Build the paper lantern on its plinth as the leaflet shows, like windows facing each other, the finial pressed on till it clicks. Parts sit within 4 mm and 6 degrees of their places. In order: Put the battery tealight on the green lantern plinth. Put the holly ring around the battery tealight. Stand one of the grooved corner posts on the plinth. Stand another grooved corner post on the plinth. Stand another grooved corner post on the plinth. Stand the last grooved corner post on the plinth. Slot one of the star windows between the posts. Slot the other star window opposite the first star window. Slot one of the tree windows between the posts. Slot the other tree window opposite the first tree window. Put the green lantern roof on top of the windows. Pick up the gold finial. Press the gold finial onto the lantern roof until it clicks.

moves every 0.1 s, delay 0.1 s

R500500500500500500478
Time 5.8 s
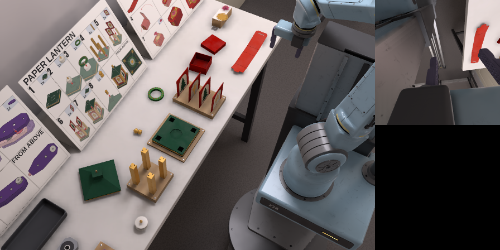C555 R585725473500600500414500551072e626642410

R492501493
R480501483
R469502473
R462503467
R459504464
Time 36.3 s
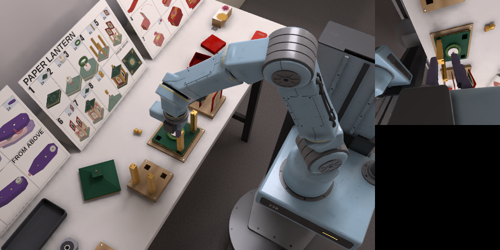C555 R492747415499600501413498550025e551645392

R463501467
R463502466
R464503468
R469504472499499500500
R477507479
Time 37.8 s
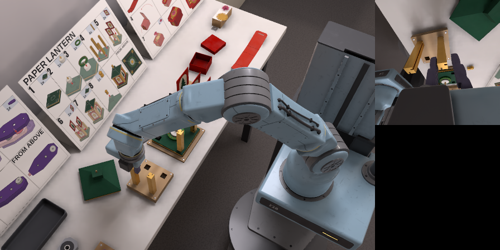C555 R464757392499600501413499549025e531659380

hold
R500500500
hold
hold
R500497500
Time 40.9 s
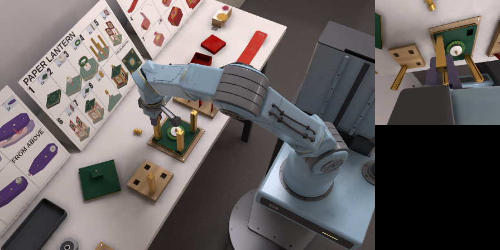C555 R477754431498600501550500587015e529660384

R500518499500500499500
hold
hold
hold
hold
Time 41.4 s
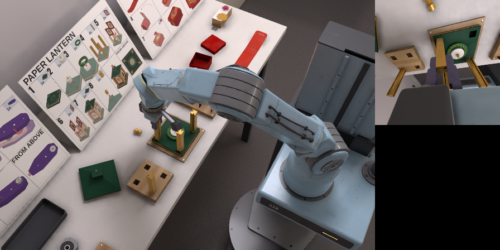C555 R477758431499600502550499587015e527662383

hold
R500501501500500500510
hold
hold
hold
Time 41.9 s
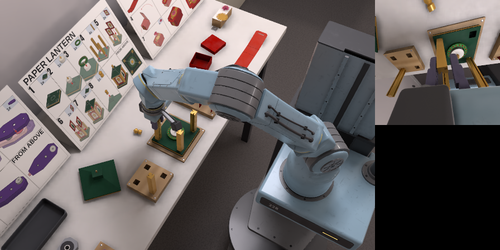C555 R477758431499600502550499587025e526662384

R500497499
R499486499e505497496
R498475496500502500500
R498474486500512500500
R498478476500524500500
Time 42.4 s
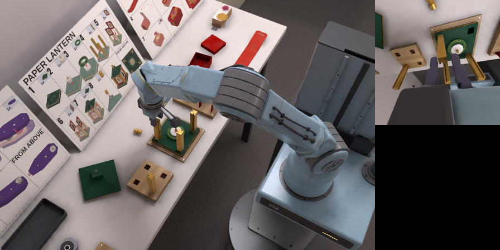C555 R477751430499600502553499585025e529661382

R498486468500534500500
R498494464499541499500
R497500461499543499500e502515457
R497501458500543500500
R497501457500543500500
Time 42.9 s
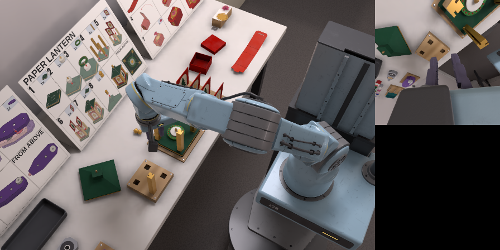C555 R475746411499600501595501531025e533663364

R497501459500543500500
R497503463500543500500
R498504468500540500500e503527464
R499506475499526500500e502522473
R499508480499513500500
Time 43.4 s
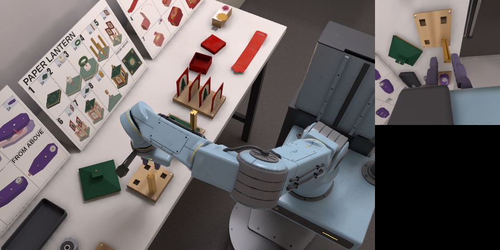C555 R473747391499600502590502456025e535675342

R499505489
hold
hold
hold
R501512500
R501523499
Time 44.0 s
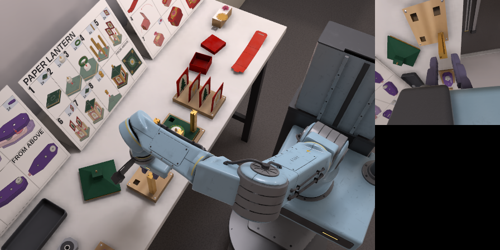C555 R473749386499600501587502451025e536679337

R501521498
R502514499500500500483
R502507499
hold
hold
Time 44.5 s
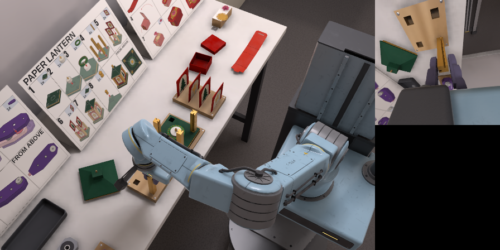C555 R474757386499600501587502451016e534684335

hold
hold
R500498501
R501487503
R502476507500497500500
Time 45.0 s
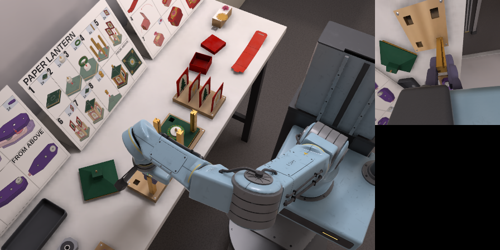C555 R474757386499600501587502451015e534683335

R506477515501485500500
R508485522501471500500
R509491526500461500500
R510492529500456500500
R511493531500455500500e505471537
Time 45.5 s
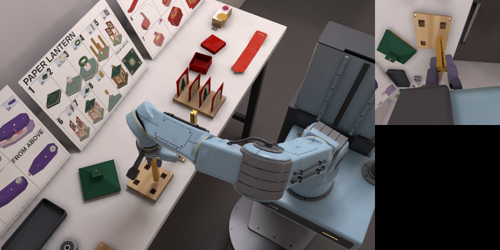C555 R477748395498600501599502487015e537670346

R511493532500455500500e506474538
R511493533501455500500e507476540
R511492534501454500500e508478541
R510493534500454500500e507481540
R508493534500455500500
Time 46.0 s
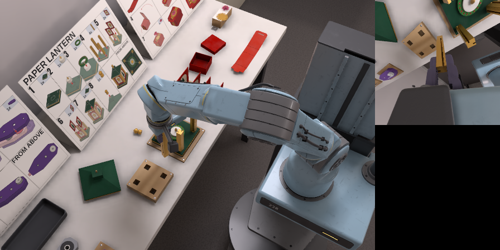C555 R483745412499600501574500567015e541656368

R507493534500456500500
R507493534501455500500
R506493535500454500500
R504493534500455500500
R504495533500454501500
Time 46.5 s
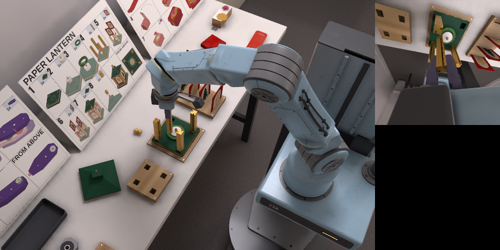C555 R488741431499600501498499600015e544649388

R504499529500455501500
R503503525500459500500
R502509521500463500500
R502518517500470500500
R502525513500479500500
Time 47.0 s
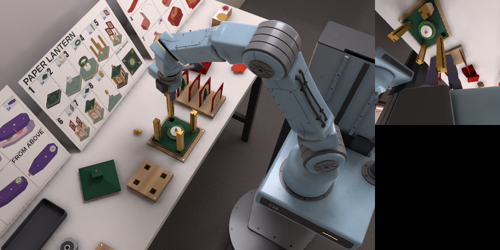C555 R490742446500600501427499568015e544649402

R501524507500488501500
R501517502501494501500
R501508500
R500503499
hold
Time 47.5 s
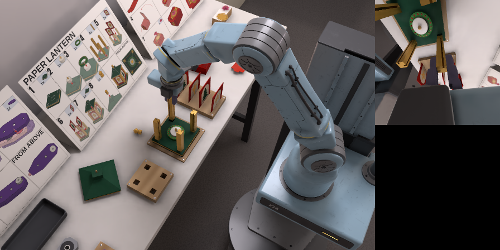C555 R491752450499600502413498550015e540652407

hold
R499502500499500500500
R498504500499499500500
R499507500
R500509499
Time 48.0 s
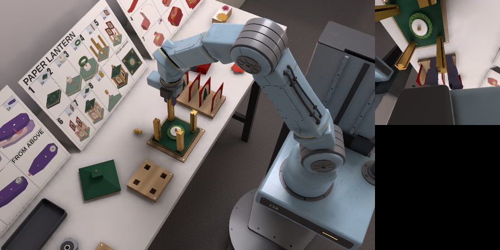C555 R490753450499600501413499549015e539652407

R500512499e492505499
R499514500
R500509500
hold
hold
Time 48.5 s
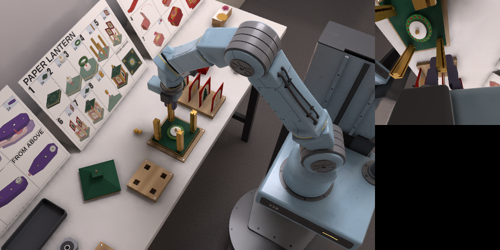C555 R490758450499600501413499549015e536654408

hold
R500502500500500500510
hold
hold
R500499500
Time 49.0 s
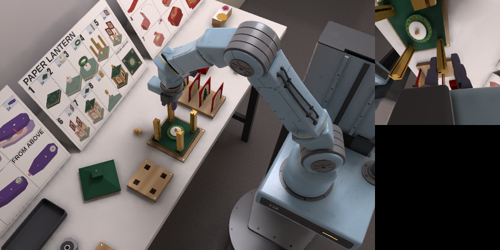C555 R490759450499600501413499549025e536654408

R500493500
R501482499
R506473505500500500489
R513471517
R519480530
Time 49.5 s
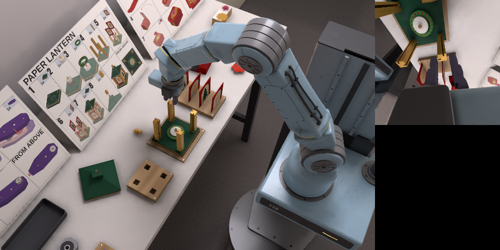C555 R492750451499600501413498549017e540651407

R524495538
R526507541
R526512542
R523513535
R517513526
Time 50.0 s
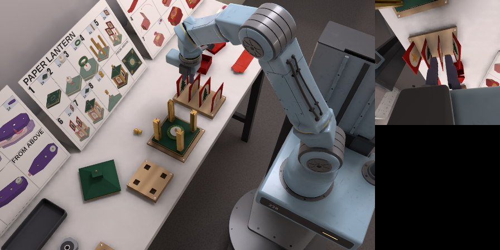C555 R506750472499600501413499549014e544651417

R510510515
R504505506
hold
hold
R500511501
R500522501
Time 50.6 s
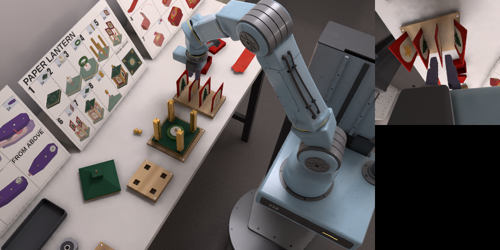C555 R509754477499600501413499549014e544652423

R498522502
R498515501500500500486
R499507501
hold
R500500500
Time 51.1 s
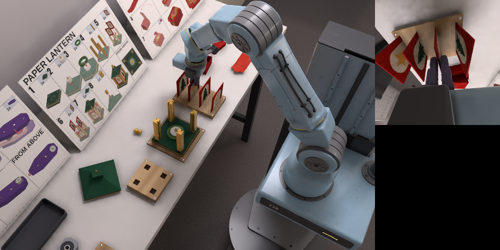C555 R509763478500600501413499549002e539656426

hold
R500500499500500499500
R501497499
R501485499e504495491
R500470498
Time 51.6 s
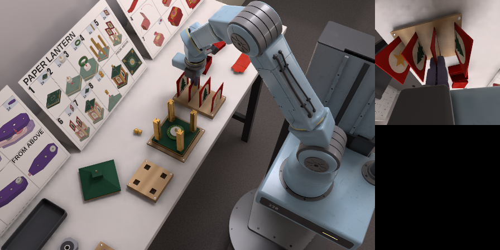C555 R509762478500600502413499549001e539656426

R498457490
R494452482
R491456468
R486465459
R480472455
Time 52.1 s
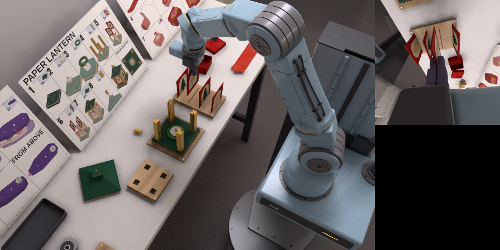C555 R506741470499600501413499549001e549648415

R474474456
R467476460
R463479465
R465492472
R473505479
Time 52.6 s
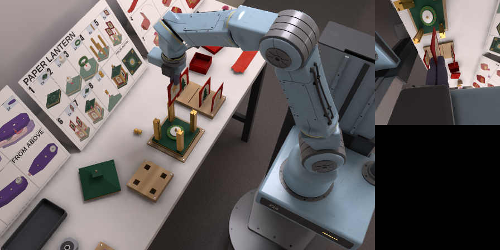C555 R491727448500600501413499549001e552645404

R484513489
R494514496
R500510500
hold
hold
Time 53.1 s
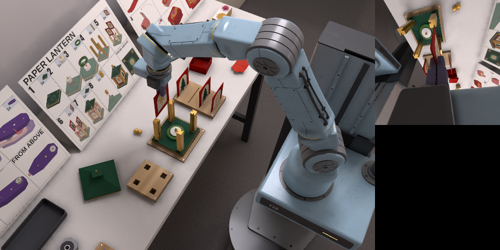C555 R483732442500600501413499549001e546648402

hold
R500502500
R501505500
R501507500500500501500
R500507500
hold
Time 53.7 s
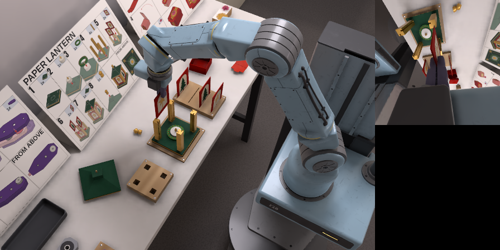C555 R483734442499600501413499549001e546648402

hold
hold
R500513500
R500527500
R500536500
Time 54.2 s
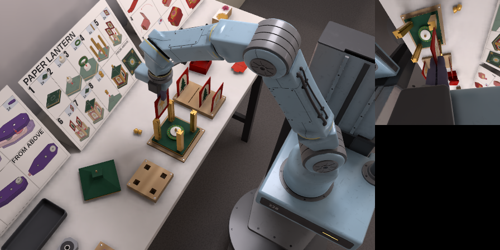C555 R483738442499600501413498549001e545649403

R500537500e481511500
R500533500
R500528500
R501520500
R501513500
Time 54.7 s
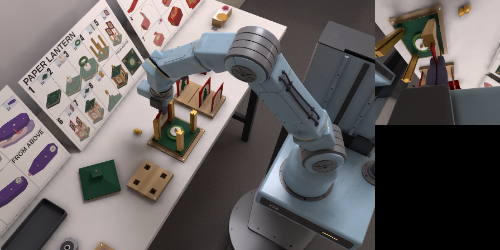C555 R483756442499600501413498549001e536654404

R500506500
hold
hold
R500500500500500500510
R500500500500500500507
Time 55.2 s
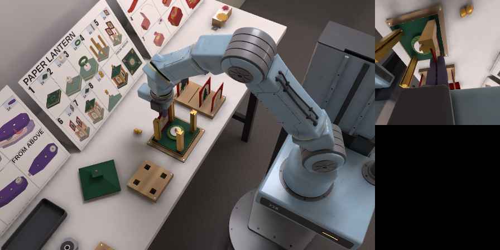C555 R483758442499600501413498549001e534655404

hold
hold
R500498500
R501487500
R504475501
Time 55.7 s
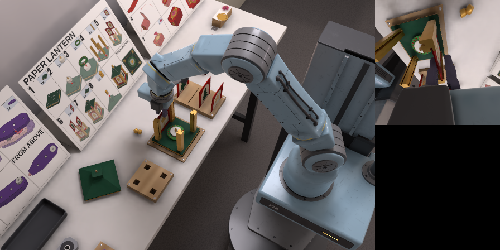C555 R483757442499600501413498549013e534655404

R518471508
R532477517
R542489524
R547501527
R548506527
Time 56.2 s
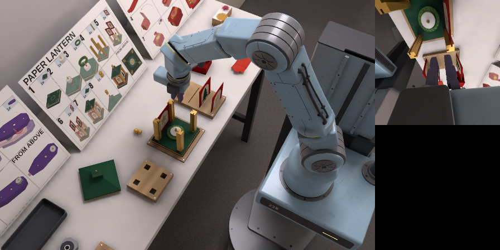C555 R498747450499600501413498549013e547648406

R548507527
R547508527
R545509526
R536511520
R525511514
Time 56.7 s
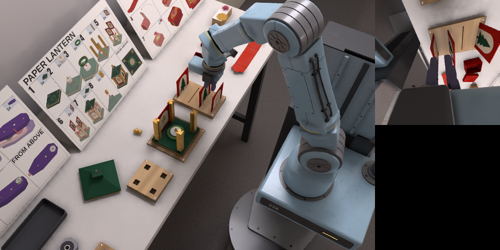C555 R524751464499600501413498550013e557644414

R512507507501500499500
R504503502
hold
hold
R500511500
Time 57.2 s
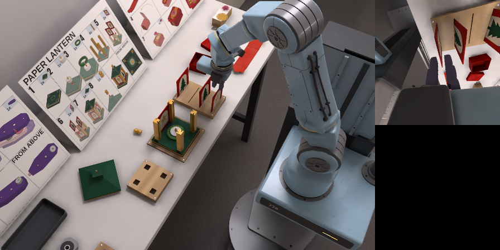C555 R528754466500600502413499549013e557644417

R499522500
R498521501
R498514501
R499507501
hold
